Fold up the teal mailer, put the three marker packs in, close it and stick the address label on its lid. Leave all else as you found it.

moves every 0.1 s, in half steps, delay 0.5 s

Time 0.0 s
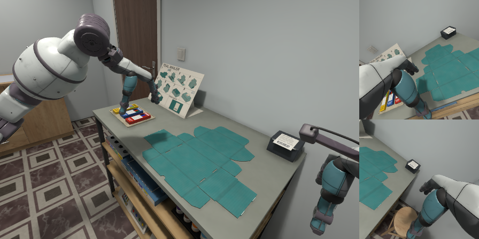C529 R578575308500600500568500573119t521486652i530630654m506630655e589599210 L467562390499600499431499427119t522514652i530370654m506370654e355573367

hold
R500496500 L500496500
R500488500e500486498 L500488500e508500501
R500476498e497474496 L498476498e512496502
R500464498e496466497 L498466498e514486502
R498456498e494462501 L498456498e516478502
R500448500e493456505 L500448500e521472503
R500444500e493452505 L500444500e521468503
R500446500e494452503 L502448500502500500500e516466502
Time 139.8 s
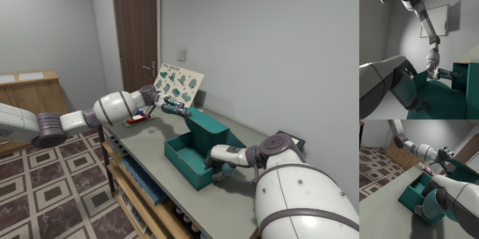C529 R534614361484597518430476568000t523548652i524573655m509556577e525563232 L511576401590528466511561578053t521493653i521393654m509446592e372597395

L529492524466498529500t499493500i501509500m500500496
L505498507480500519500i500506500m500500496
L478500487498498502500i500504500m500500496
L459504483507498493500m500500496
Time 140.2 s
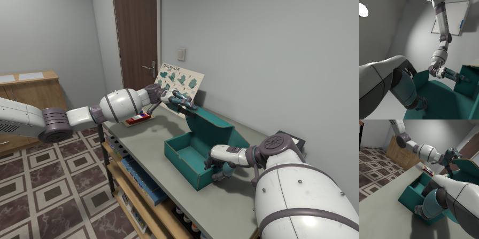C529 R534614361484597518431476568000t523548652i524574655m509556577e525563232 L520574407584536459498577564039t523482653i522398654m509445590e381591398

L454504504502500498500i500502500m500500499
L457500538489500508500t499500500m500500501e462496517
L455498569478500517500t499504500i499499500m500500508e467480527
L451498587473500522500t499507500i499495500e474472532
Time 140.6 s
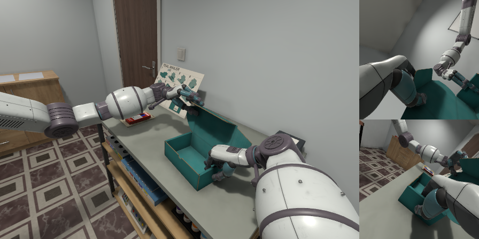C529 R535614361484597518430476568000t523548652i524574655m509556577e525563232 L521572409579540453487585551029t523475653i522406654m509445585e381589399

L452496597474502520500t500510500i500491500m500500507e484466532
L471516587484502516500t500509500i500491500
L504548560498504516500i500495500
L527576535506506517500
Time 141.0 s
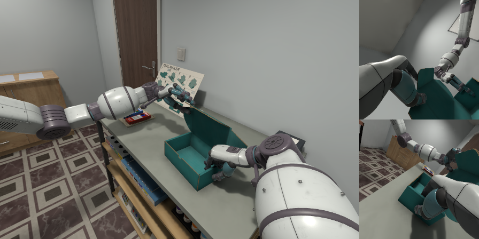C529 R534614361484597518430476568000t523548652i524574655m509556577e525563232 L510571414578541452483587546029t522475653i522407654m509446586e372590402

L536584526511508519500
L533586524513510520500t500501500
L529584524515510524500
L525582521518512530500
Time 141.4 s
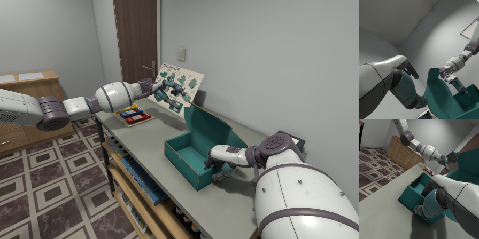C529 R534614361485597518431476568000t523548652i524573655m509556577e525563232 L503574431571544446473589536044t522486653i521397654m509446593e373583407

L520570517523516537500
L509544507523516537500
L490520487516510526500e484488514
L472508471508504513500e418544521
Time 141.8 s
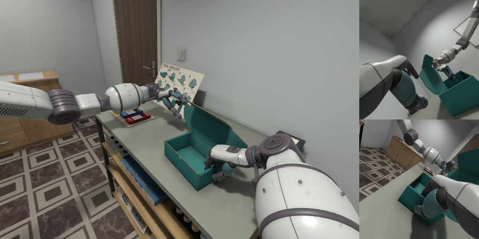C529 R534614361485597518430476568000t523548652i524573655m509556577e525563232 L509592435561557445464582545045t522487653i521397654m509446593e388574407

L460504461e393564518
L463496452500498500500e396562510
L474492441498494500500e404556503
L487486435498492498500i501499500e419546499
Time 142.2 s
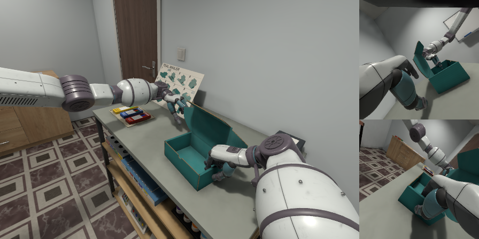C529 R535614360484597518430476568000t523548652i524574655m509556577e525563232 L509601436541575449453566559045t522487653i521397654m509446593e399562408

L504478437498490498500e437536496
L517472443498488498500i501497500e455526496
L528468452498486498500i501496500e469516498
L537468461498484498500i501495500
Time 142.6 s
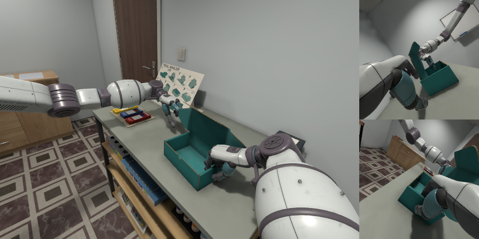C529 R535614361484597518430476568000t523548652i524573655m509556577e525563232 L502601427540577451451563560045t522487653i521399654m509446593e378574411

L547474476498486498500
L543482490498490498500i500495500
L518494502i499495500
L487506508i499495501
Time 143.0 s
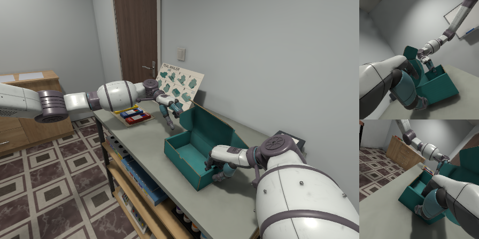C529 R535614360484597518431476568000t523548652i524573655m509556576e525563232 L504595415545577455446564555044t522487653i522400654m509446593e368579411

L461510507500500500500i499496501
L447512513i499498500
L437516529
L436520547500498500500i499500500e443498510
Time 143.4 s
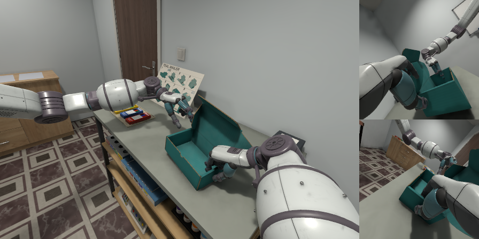C529 R535614360484597518431476568000t523548652i524573655m509556576e525563232 L510590411548577458442564550046t522487653i522397654m509446593e369579411

L443520560i500501500e459490511
L460518560i501503500
L481512537i501503500
hold
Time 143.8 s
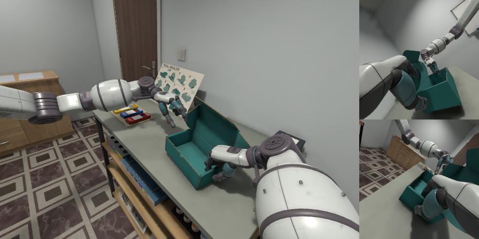C529 R535614360485597518430477568000t523548652i524573655m509556577e525563232 L500592414549577458442564550047t522487653i521394655m509446593e359581411

hold
L504504501
hold
hold
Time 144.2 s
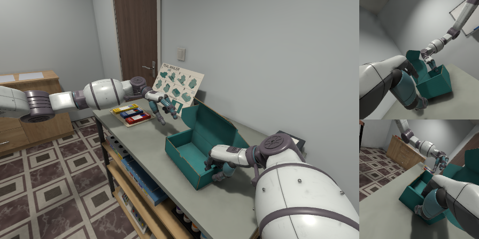C529 R535614361485597517430477568000t523548652i524573654m509556577e525563232 L490594424550576458442565550046t522487653i522396655m509446593e353580413

L504506503
hold
hold
L503504504
hold
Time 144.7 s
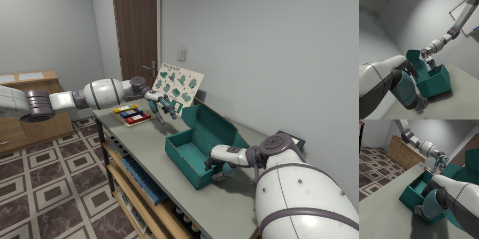C529 R535614361485597518430477568000t523548652i524573655m509556577e525563232 L490594424549576458442564550046t522487653i522397655m509446593e353580413

hold
R498530502
R497528504
R495528505
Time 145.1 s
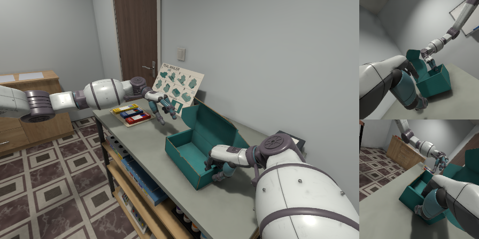C529 R535614361485597517430477568000t523548652i524573655m509556577e525563232 L491595424549577458442564550046t522487653i522397655m509446593e354580413

R495528507
R495526505
R495526505
hold
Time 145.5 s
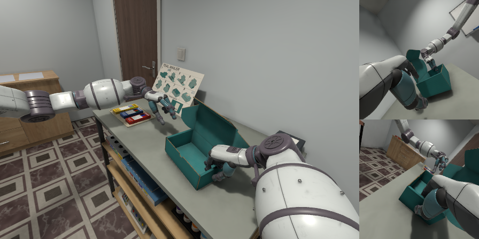C529 R535614361485597517430477568000t523548652i524573654m509557577e525563233 L490595424549577458442564550046t522487653i522397655m509446593e354580413

hold
R496520503t499510497i501491497 L492492515503480510500t500499500
R496514503t500505499i501496499m500500501 L478480529507460519500t500497500i500503500
R496508501t500499500i501500500 L465468539509446523500t500496500i500502500m500500499
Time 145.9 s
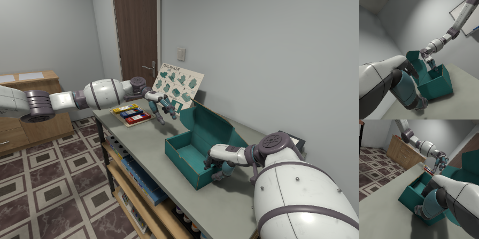C529 R534614361485597517430477568000t523547652i524572654m509557578e525563233 L491595424549577458442564550046t522487653i522397655m509446593e354580413

R496504503i500501500 L461470541509442525500t500499500i500500499m499500500e389430533
R498502502 L463476539511442523500t500499500i500500499
R498500500t500499500i499501500 L463482537511444521500t500495500i500505500m500500499
R498498500t500498500i500502500 L457492542505442520500t499500500i500501500m501500500
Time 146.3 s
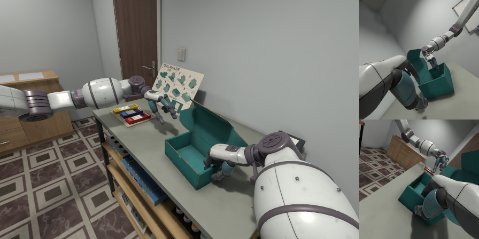C529 R534614362485597517430478568000t523547652i524572654m509557578e525563233 L489593427549581467432559543044t522487653i522397655m509446593e346577415

R498496500t499493500i499506500m500499502 L451496553498440516500t500501500e443474499
R498482500t499489500i499510500m500499504 L443504560494438515500i500499500e452498490
R498462500t499487500i498511500m500498509 L438510563494436515500
R507438489502502502500t499487501i498511500m499500507 L436508567496434517500m499500500
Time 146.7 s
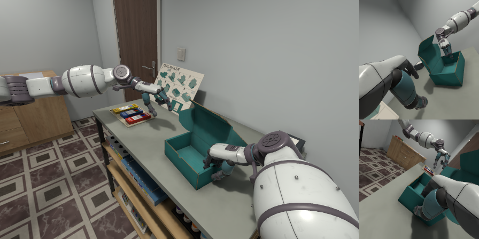C529 R534614362484597516430477568001t523545653i524574655m509557579e525563234 L481589437542591492411543515040t522484653i522400654m508446593e327563421

R518422471505508505500t499488501i498511500m499500507e511470460 L434510567494432517500
R536432441509514509500t499488500i499511500m500500503e506476427 L436512565494432517500
R555456412514518512500t500488500i500511500m500500502e495488400 L439514561494432517500
R567484394518520516500t500490500i500509500m500500502e483502387 L447514556494432515500
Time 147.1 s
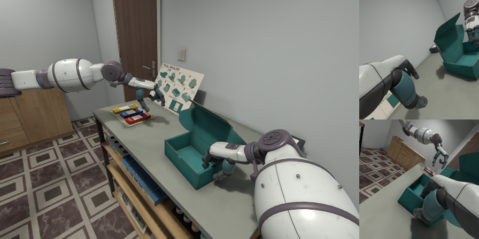C529 R533609362484597516430477568015t522534653i523584655m509555584e526561233 L469589449531595505409531473041t521484653i522400654m509446593e317559420

R574492391520522515500i500505500m500499503e478504392 L454512549493432509500
R576510421522520517500t500497500e476518428 L457514544493432505500
R578526467527518521500e479540481 L459518542492432503500
R581540517529514522500e487556542 L461520543490432503500
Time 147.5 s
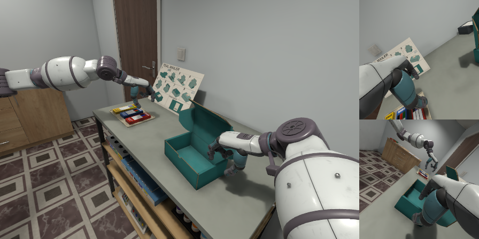C529 R540596351481595523438470572037t521519653i521598655m509555590e527557220 L456591463516598511429520433041t522484653i522400654m508446593e315559420

R588542553527508519500e496554593 L463522543490430503500e551516503
R576534569522504513500e501538617 L463520541490430503500e553506505
R554522572517502510500e501520615 L463522539490432503500e555508503
R529512553 L461520538490432503500e561512500
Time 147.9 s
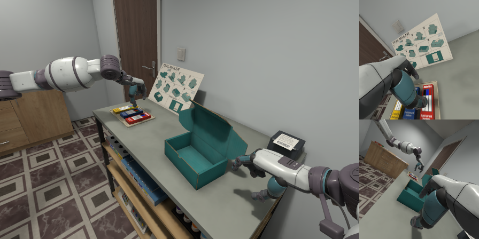C529 R555595336474587542453451573045t521513653i521603655m509554593e523560205 L446593472508599511467513406041t522484653i522400654m508446593e320563419

L462522533490432503500e564516499
L464520531490432503500e564514497
R498504500500500500500 L467522529490436503500e562512498
L479516521494452503500
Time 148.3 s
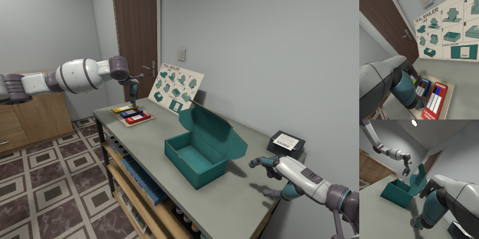C529 R570601348467575557462434565045t521513653i521603655m509554593e522568226 L438597481503600507515506401041t522484653i522400654m508446593e330565420

L489512510
R498502500 L496506501498494502500
hold
hold
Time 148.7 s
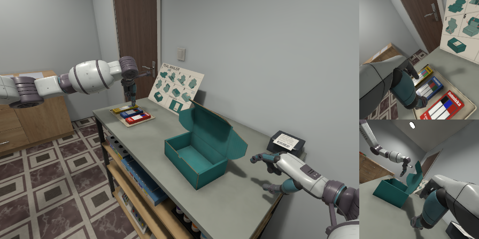C529 R571601351466575558463433564045t521513653i521603655m509554593e523568230 L431600488501600501558500419041t522484653i522400654m508446593e342568420

hold
hold
hold
hold
